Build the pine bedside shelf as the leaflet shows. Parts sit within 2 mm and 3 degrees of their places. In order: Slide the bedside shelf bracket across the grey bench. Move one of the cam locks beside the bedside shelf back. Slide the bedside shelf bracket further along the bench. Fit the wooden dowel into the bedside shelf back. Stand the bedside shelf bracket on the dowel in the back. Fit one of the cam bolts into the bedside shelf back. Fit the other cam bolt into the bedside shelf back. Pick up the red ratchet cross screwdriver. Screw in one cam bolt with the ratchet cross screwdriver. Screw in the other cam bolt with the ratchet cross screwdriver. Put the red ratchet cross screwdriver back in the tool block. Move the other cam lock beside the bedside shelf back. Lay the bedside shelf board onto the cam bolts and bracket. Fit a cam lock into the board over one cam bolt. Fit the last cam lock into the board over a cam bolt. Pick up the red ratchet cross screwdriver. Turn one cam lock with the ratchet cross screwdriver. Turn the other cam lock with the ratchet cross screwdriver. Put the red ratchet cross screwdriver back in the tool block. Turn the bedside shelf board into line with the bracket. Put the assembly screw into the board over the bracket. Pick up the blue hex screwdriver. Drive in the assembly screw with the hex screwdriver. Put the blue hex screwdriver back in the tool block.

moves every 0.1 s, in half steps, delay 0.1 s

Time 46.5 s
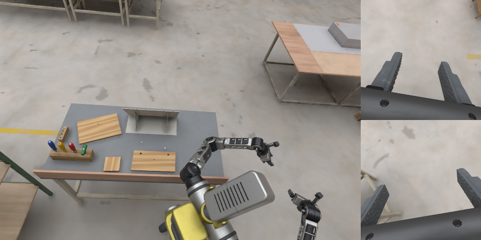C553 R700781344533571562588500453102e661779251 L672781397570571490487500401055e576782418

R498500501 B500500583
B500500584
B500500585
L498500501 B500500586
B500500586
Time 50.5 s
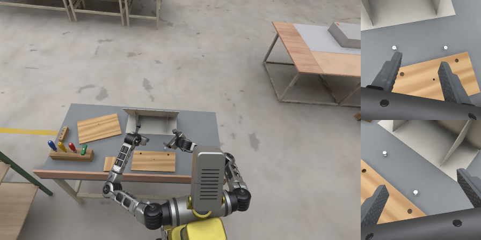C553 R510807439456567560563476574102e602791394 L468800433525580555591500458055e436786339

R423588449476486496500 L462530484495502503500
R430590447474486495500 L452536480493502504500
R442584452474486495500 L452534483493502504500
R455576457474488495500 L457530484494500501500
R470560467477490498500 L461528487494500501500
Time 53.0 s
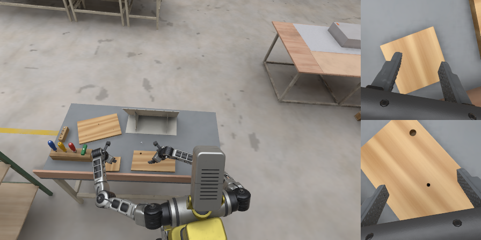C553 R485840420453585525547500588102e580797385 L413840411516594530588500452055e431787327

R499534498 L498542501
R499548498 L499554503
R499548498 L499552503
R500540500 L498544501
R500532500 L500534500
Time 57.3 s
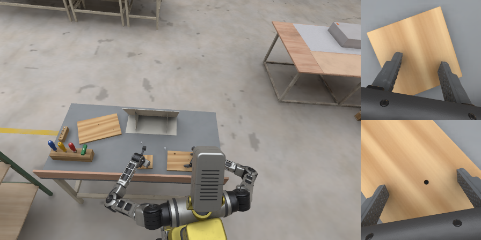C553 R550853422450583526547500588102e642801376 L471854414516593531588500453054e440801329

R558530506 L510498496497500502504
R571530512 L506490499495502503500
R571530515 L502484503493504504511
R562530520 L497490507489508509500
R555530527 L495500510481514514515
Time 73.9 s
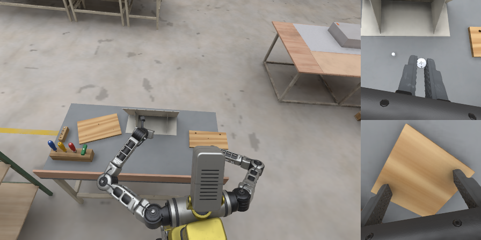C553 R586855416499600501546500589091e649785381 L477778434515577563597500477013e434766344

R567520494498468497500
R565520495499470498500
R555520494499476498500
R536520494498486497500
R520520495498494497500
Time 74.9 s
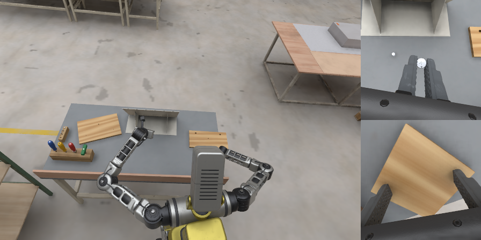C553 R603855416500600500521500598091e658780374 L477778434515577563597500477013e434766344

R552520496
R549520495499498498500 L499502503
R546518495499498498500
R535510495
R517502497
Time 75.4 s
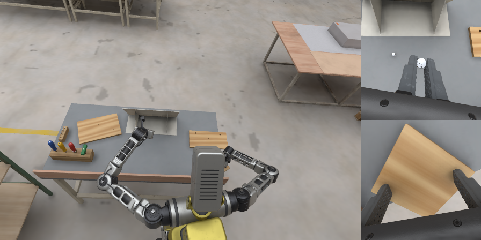C553 R614855415500600500519500598092e663777369 L477778434515577563597500477013e434766344

R505500497
hold
hold
hold
hold
R500478500
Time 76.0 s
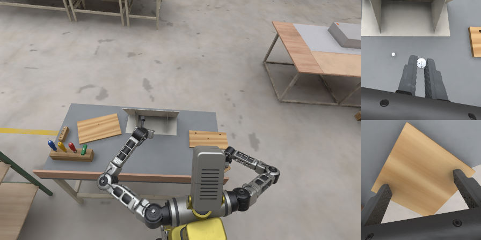C553 R615855415500600500518500598092e664777368 L477778434514577562597500477013e434766344

R500454500
R500446500498504501500
R499452498494510501495
R501466494488520503500
R505482492482532504494
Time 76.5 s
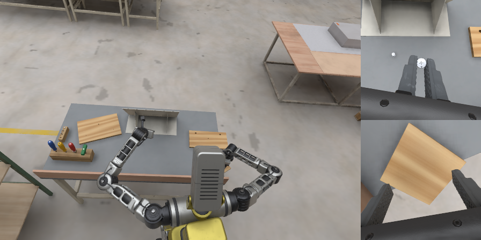C553 R615845415500600498522502598087e666773367 L477778434514577563597500477013e434766344

R505492490474544507500
R506492487470552509494
R511490484466554509500
R516490483464556510495
R515490486462558512500
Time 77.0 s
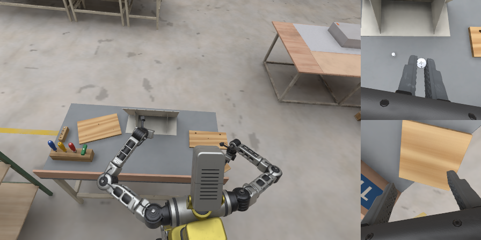C553 R617841412488596476558527577075e665773367 L477778434514577562597500477013e434766344

R517490485462558512495
R517492485462556512500
R518492487462556512495
R519494488462554512500
R519494488460554511496
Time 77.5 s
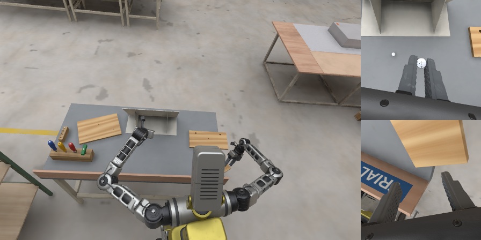C553 R621838408460581458582553524060e667774365 L477778434514577562597500477013e434766344

R519494488459554509500
R518496491459552509496
R519498493456552509500
R519498493455550507496e504502491
R517500494455550507500e505500492
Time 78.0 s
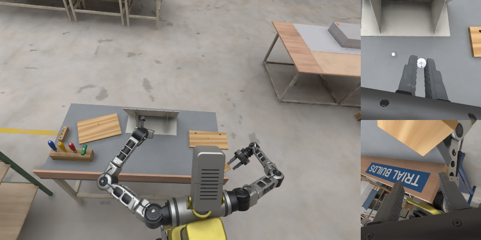C553 R626837405431559458573556461052e668776362 L477778434514577562597500477013e434766344

R516500495453550508500
R516502495450548507500
R517504497450546507496
R515506498449544508500
R514506496447542509500
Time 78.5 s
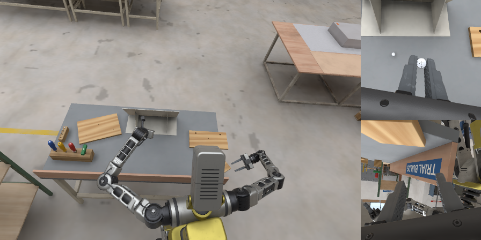C553 R631837404412538472540530413044e669777359 L477778434514577562597500477013e434766344

R512508497446540508500
R512512500446538508500
R510514501444538509500
R507516500442536513497
R507516500442534513500
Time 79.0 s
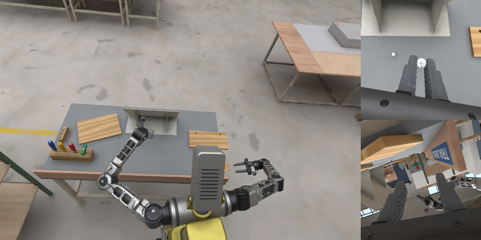C553 R634840404403522493503482402044e670780356 L477778434514577562597500477013e434766344

R506520501440532514500
R504522502441530515500
R501524502441528518500
R497526502439526519500
R494528501440526521500
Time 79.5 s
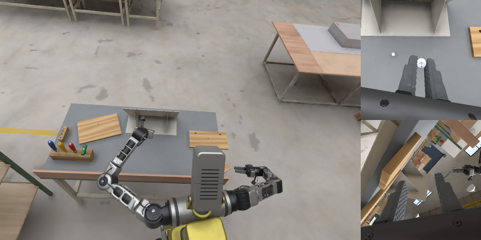C553 R636845404401510513483432429041e669785354 L477778434514577562597500477013e434766344

R492530503441524523500
R490532504440522525500
R489530505445520525500
R490528504453518522500
R493522504464514518500
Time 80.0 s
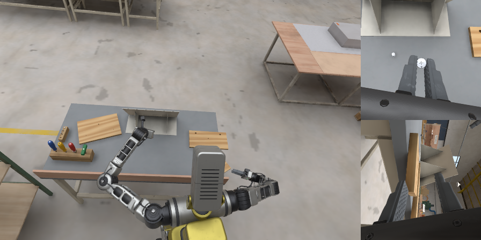C553 R634853405405502531491402480041e667791353 L477778434514577562597500477013e434766344

R495516503475510513500
R497508502487504506500
hold
R500500500
hold
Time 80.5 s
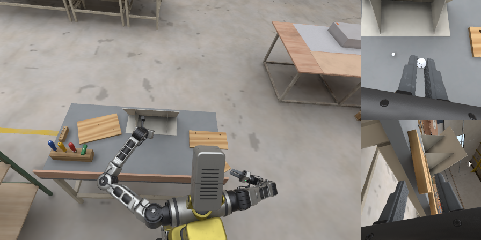C553 R632857406407501538500400500041e665794353 L477778434514577562597500477013e434766344

R498500501
R483500506
R466500514
R461500517e498494513
R461500517
R466500514
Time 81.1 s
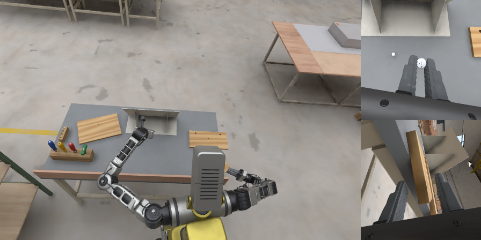C553 R625857408407500538500400500041e665793354 L477778434514577562597500477013e434766344

R474500511
R485500507
hold
R500500500
R500500500500500500460
hold
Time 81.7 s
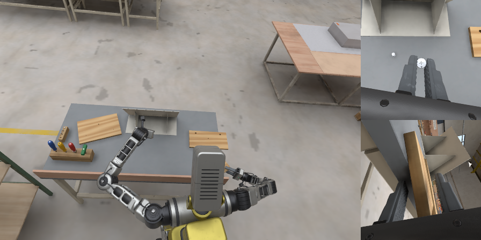C553 R621857410407500538500400500041e665793355 L477778434514577562597500477013e434766344

hold
hold
hold
hold
R500478500
R500456500
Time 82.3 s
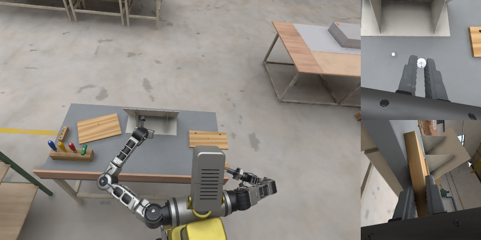C553 R621856410407500538500400500015e665793355 L477778434514577562597500477013e434766344

R501440502
R500438500501500502500
R500444500
R499456498504498500500
R494466499512490497500
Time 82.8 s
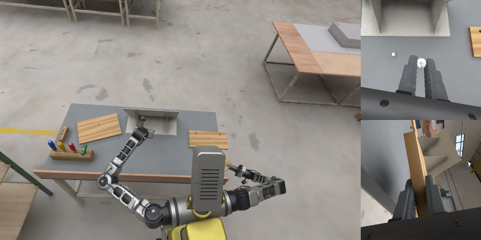C553 R621842410407500538500400500015e672781352 L477778434514577562597500477013e434766344

R490470499521482496500
R486470500532474492500
R480468498540468489500
R477464498548464487500
R477462498553460486500
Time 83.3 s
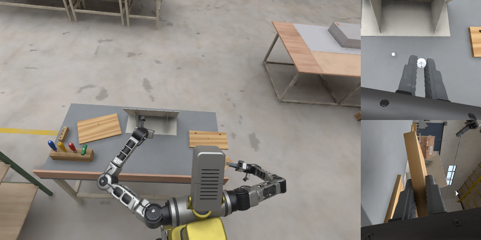C553 R617833410401500516495404472015e672778353 L477778434514577562597500477013e434766344

R477462498554460488500
R478464502555462490500
R477464505557464490500
R474464507557464490500
R473464510557464493500
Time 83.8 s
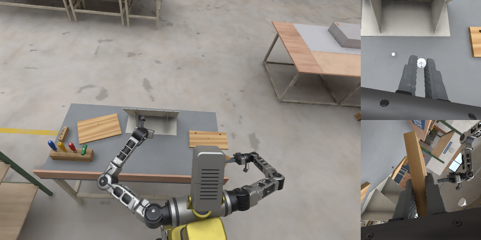C553 R611823410402511483505432427015e670777359 L477778434514577562597500477013e434766344

R474466511558466495500
R473468514558466495500
R473466517560466494500e487484529
R472466520559466496500
R470468523559466496500
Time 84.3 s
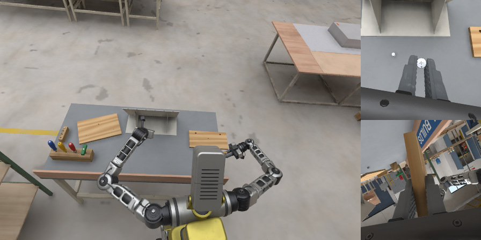C553 R604814414413532464531479407015e666775366 L477778434514577562597500477013e434766344

R469470526559466496500
R469470529559466496500
R469470529557466497500
R467470530557464497500
R466470533558464495500
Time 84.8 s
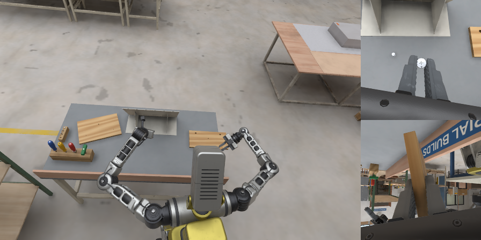C553 R595806421427556462560526424015e661772374 L477778434514577562597500477013e434766344

R467472534555468494500
R471478530548472494500
R477482524539476495500
R482486521530482495500
R483488518526484496500
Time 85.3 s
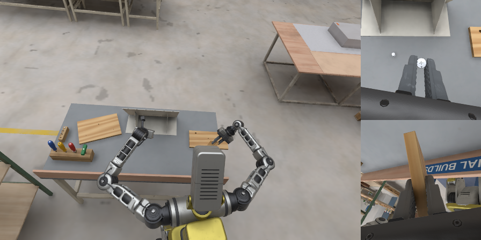C553 R587800429439575473578549461015e655768380 L477778434514577562597500477013e434766344

R482486521532482494500
R478482525540478492500
R472480531548472487500
R467480534554470485500
R467478534558470483500
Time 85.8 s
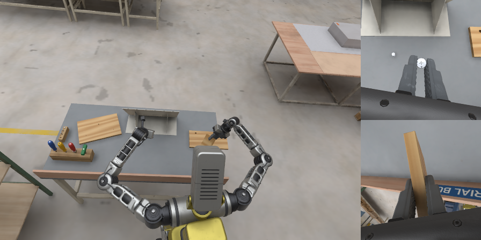C553 R581796436450586491587550498015e651765384 L477778434514577562597500477013e434766344

R470478535558470480500
R471478532559472477500e493476507
R472480531559476477500
R476480526554480481500
R479482523548482482500
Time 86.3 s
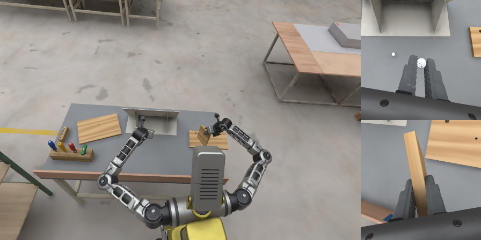C553 R573790445465589530589521541015e648760387 L477778434514577562597500477013e434766344

R484486517538486486500
R489490512527490490500
R494494506513496494500
hold
hold
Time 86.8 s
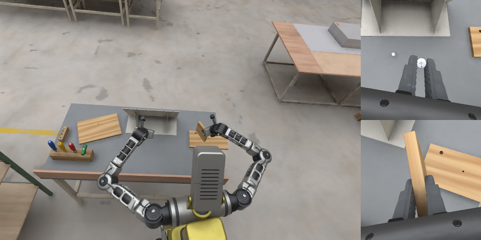C553 R570787448470582549585500552015e648759387 L477778434514577562597500477013e434766344

hold
R478502495496498509500
R455504492492496517500
R451504493491496520500
R455502492493498519500
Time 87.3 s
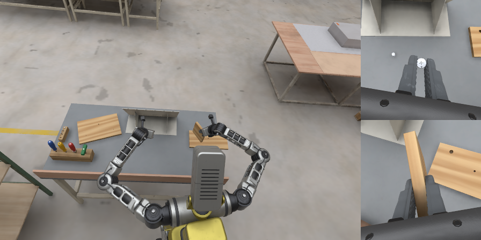C553 R564788447463581545584509554015e646760388 L477778434514577562597500477013e434766344

R457502491493498516500
R455504492492496517500
R455504492493496519500
R456502494493498519500
R458502493492498517500
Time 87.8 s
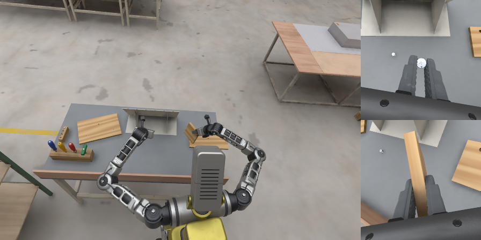C553 R552789445449577538580526555015e642764390 L477778434514577562597500477013e434766344

R455502492492496517500
R455502492493496516500
R455502492494498518500
R458500493493498519500
R457502491492496517500
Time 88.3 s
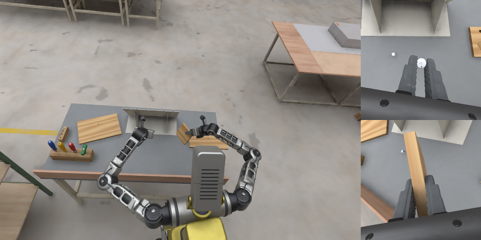C553 R540790443436570531573542554015e637768393 L477778434514577562597500477013e434766344

R455500492492496517500
R455502492493498519500
R472500496496500512500
hold
R500498500
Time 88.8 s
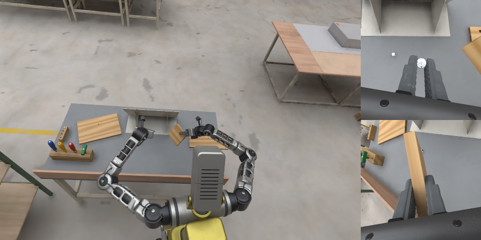C553 R530790441427563525565555552015e632772394 L477778434514577562597500477013e434766344

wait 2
B500500498
B500500493
B500500487
B500500481
B500500476
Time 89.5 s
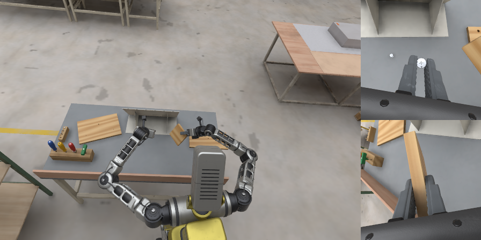C553 R533790441427563527566555551015e634772393 L479778435516577562597500475013e435766346

R502500499 L503500501 B500500471
B500500465
B500500460
B500500456
B500500451
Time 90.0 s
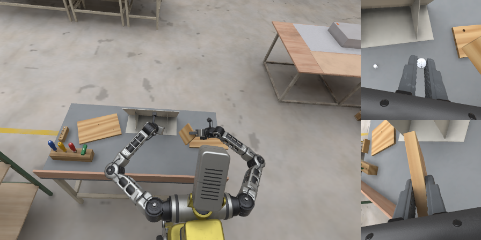C553 R549790443431563535572555543015e644772382 L496778443523577560593500464013e441766360

B500500446
R503500501 L503500501 B500500442
B500500439
B500500435
B500500431
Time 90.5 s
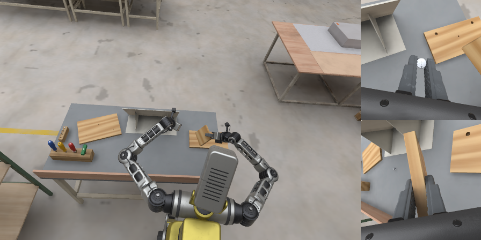C553 R579790440440563549579555527015e659772362 L526778452535577554584500446013e455766382

B500500428
R502498499 B500500425
B500500422
B500500420
B500500418
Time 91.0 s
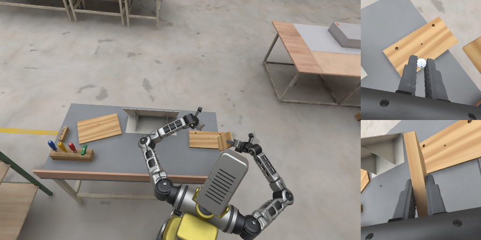C553 R616790428455563563584555504015e671772330 L568778454548577542566500425013e481766406

B500500417
B500500416
B500500415
B500500414
B500500413
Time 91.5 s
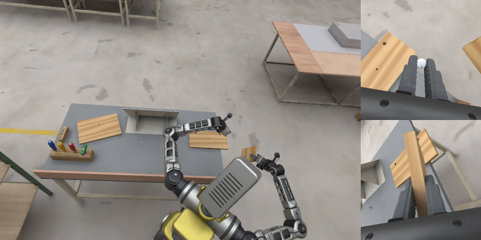C553 R652790402477563574581555478015e674772292 L615778442559577525539500408013e517766423

B500500413
B500500414
B500500416
B500500417
B500500418
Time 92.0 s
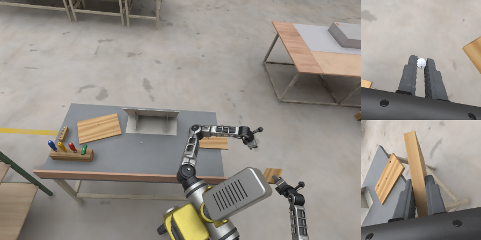C553 R679790365502563577570555453015e664772254 L656778414564577505508500400013e557766428

B500500419
B500500422
B500500425
B500500427
B500500430
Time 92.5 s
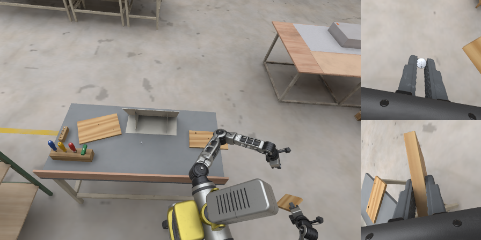C553 R692790325525563573553555435015e645772223 L685778379562577486478500402013e595766421

B500500434
B500500438
R499500503 B500500441
B500500446
B500500450
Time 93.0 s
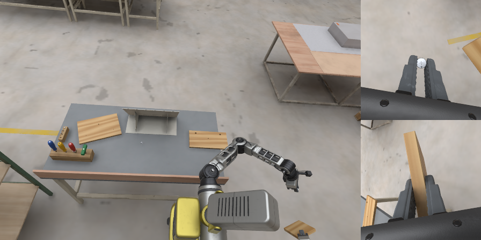C553 R693790291542563565535555424015e623772203 L699778344557577471455500411013e622766408

B500500455
B500500459
B500500465
L499500503 B500500470
B500500475
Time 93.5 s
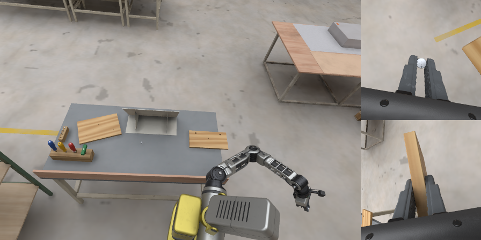C553 R689790268552563557522555419015e605772193 L704778319552577462441500420013e639766395

B500500480
R501500502 B500500486
L499500503 B500500491
hold
hold
